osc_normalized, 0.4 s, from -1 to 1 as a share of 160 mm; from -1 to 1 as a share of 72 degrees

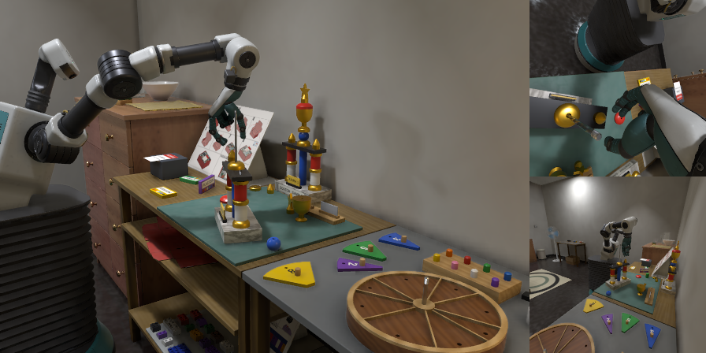R 428 -585 972, 31 -18 -93, -48 82 -31, 42, tips 14 18 124, 23 75 125, 6 75 125, -10 40 66, -22 39 60. Base. Camera -404 -1550 1210, 68 69 -27, 71 -70 0

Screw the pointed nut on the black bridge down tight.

[-0.040, -0.028, -0.082, -0.019, -0.001, 0.198, 0.12, 0.000, 0.000, 0.000, 0.000, 0.000, 0.000, 0.000, 0.000, 0.000, 0.000, 0.000, 0.000, 0.000, 0.000, 0.000, 0.000, 0.000, 0.000]
